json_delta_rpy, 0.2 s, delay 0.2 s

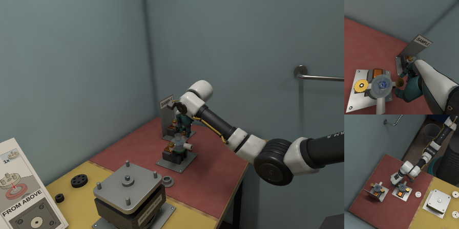R 634 -386 112, 1 0 -100, 85 -53 1, 21, tips 13 21 124, 15 72 125, 7 43 70, -10 40 60, -22 40 56. Base. Camera 232 261 526, 53 -75 -40, -83 -55 -7

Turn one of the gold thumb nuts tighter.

{"arm": {"position": {"x": 0.1, "y": -0.3, "z": 0.2}, "rotation": {"roll": 0.0, "pitch": -0.1, "yaw": 18.1}, "grip": 0.21, "thumb": {"thumb_x": 1.5, "thumb_y": 0.7, "thumb_z": 0.1}, "ring": {"ring_x": 0.0, "ring_y": 0.0, "ring_z": 1.7}}}
